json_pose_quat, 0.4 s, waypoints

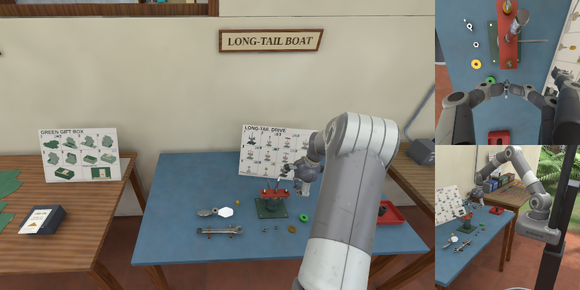R 641 -234 171, 8 7 -99, 99 -7 7, 8, tips 0 -19 158, 30 97 175, 0 13 160, -30 102 174. Base. Camera 26 154 927, 78 -2 -63, -3 -100 0
{"arm": {"position": [0.641, -0.234, 0.171], "rotation": [0.001, -0.731, -0.680, -0.054], "gripper": 0.008, "thumb": [0.000, -0.019, 0.158], "index": [0.030, 0.097, 0.175], "middle": [0.000, 0.013, 0.160], "ring": [-0.030, 0.102, 0.174]}, "base": [0.000, 0.000, 0.000]}

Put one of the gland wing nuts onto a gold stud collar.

{"arm": {"position": [0.650, -0.194, 0.178], "rotation": [0.005, -0.705, -0.707, -0.055], "gripper": 0.000, "thumb": [0.000, -0.016, 0.156], "index": [0.030, 0.095, 0.176], "middle": [0.000, 0.008, 0.157], "ring": [-0.030, 0.108, 0.171]}}
